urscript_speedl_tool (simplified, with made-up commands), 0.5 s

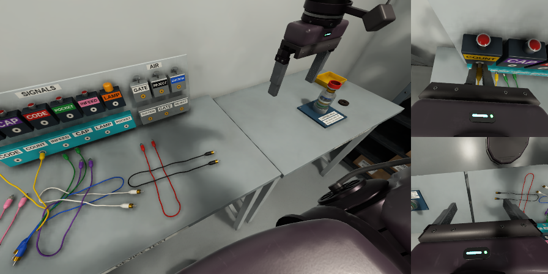R 203 207 355, 0 100 0, -88 0 -47, 110. L -704 406 351, -29 77 56, 89 -1 46, 13. Base. Head -28 48. Camera 589, 0 74 67, 100 0 0

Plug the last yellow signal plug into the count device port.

right: speedl(in_tool([0.000, -0.002, 0.001, 0.00, 0.00, 0.00]), a=5)
right: rq_move(0)
left: speedl(in_tool([0.007, 0.001, 0.008, 0.01, 0.01, -0.01]), a=5)
left: rq_move(255)
set_base([-0.001, 0.000, 0.000])
set_head([0.00, 0.00])
